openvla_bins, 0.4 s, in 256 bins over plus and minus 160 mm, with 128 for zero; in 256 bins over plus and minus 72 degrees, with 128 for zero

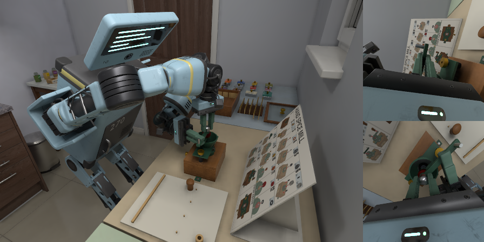R 98 24 777, 3 88 47, -86 26 -43, 23. L 69 70 734, 70 32 -64, 3 88 48, 8. Base. Camera 577, -3 -88 -48

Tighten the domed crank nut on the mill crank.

128 128 127 130 201 167 76 128 128 128 128 128 128 1 128 128 128
